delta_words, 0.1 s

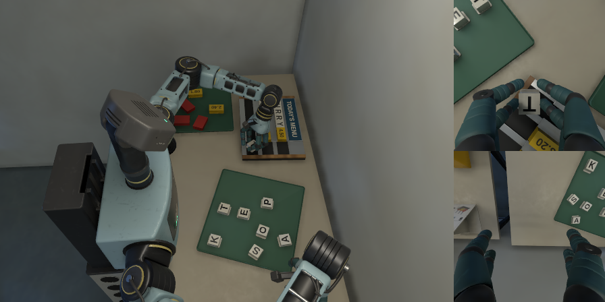R 183 860 245, 0 100 0, -8 0 100, 112, tips 19 -66 131, 19 66 131, -19 66 131, -19 -66 131. L 93 1082 847, -30 92 -24, -61 1 80, 18, tips 19 19 130, 19 -15 129, -19 -24 131, -19 24 131. Base. Camera 1162, 0 80 60, 100 0 0

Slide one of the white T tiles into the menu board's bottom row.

R right 0t500500500i500500500m500500500r500500500 L left 3 down 7 away 23 tipaway 1 cw 22 open 1t500501500i500500500m500509498r500491498
